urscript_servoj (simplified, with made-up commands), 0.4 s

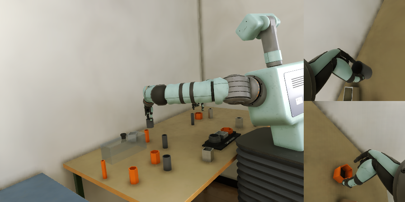R joints 73 37 -42 58 71 -71 39, 727 -201 74, -1 0 -100, 98 18 -1, 41, tips 13 3 104, 13 76 105, 5 37 62. L joints 85 56 -72 69 92 -56 37, 703 239 108, -1 0 -100, -97 25 1, 25, tips 13 -13 104, 13 -64 106, 5 -37 56. Torso joints 177. Base. Camera -455 1009 507, 81 -56 -20, -58 -81 -8
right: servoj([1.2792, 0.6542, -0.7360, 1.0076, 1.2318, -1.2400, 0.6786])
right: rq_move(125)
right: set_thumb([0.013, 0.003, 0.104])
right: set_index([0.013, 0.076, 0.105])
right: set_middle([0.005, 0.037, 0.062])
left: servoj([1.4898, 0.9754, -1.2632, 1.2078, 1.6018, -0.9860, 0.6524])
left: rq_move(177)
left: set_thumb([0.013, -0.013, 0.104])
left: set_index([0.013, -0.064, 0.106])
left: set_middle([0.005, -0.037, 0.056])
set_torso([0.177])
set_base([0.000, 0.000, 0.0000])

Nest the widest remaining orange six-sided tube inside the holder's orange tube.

right: servoj([1.2664, 0.6484, -0.7404, 1.0040, 1.2099, -1.2133, 0.6747])
right: set_thumb([0.013, 0.002, 0.104])
right: set_middle([0.005, 0.037, 0.063])
left: servoj([1.4512, 1.1063, -1.1969, 1.4977, 1.7600, -1.0371, 0.4634])
left: rq_move(224)
left: set_thumb([0.014, -0.026, 0.102])
left: set_index([0.014, -0.051, 0.103])
left: set_middle([0.005, -0.037, 0.054])
set_base([0.000, 0.000, 0.0004])
